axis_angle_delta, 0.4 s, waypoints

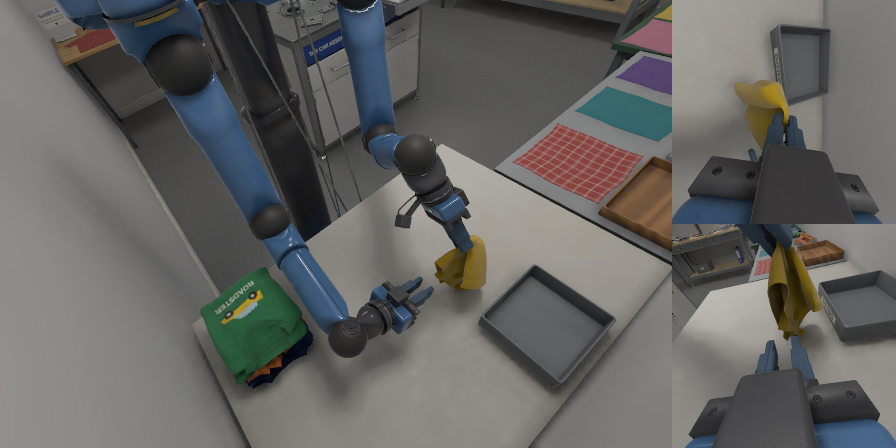R 546 -51 98, 0 93 -37, 100 0 -1, 22. L 563 47 196, 55 9 -83, 81 -30 51, 8. Base. Camera 760 -329 796, -56 28 -78, 61 77 -16

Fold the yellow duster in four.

right position: 0.0 1.7 -0.6; rotation: 1.00 -0.03 -0.09 4.1
left position: 0.0 0.0 0.0; gripper: 0.5
base: 0.0 0.0 0.0
